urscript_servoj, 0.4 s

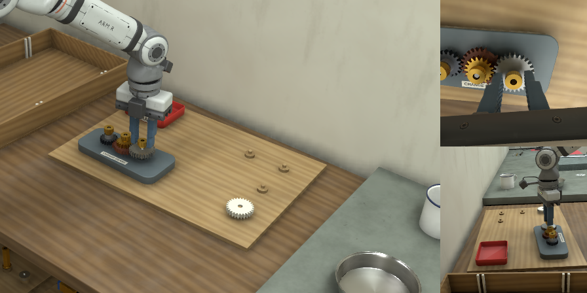R joints 18 32 93 0 55 149, 600 -172 83, -1 0 -100, 23 -97 0, 27. Torso joints 480. Base. Camera -466 -998 948, 72 43 -54, 55 -83 9
servoj([0.3084, 0.5582, 1.6295, -0.0040, 0.9594, 2.6073])
rq_move(193)
set_torso([0.480])
set_base([0.000, 0.000, 0.0000])

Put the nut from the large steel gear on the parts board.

servoj([0.3098, 0.5559, 1.6345, -0.0009, 0.9508, 2.6048])
rq_move(231)
set_base([0.000, 0.000, 0.0003])
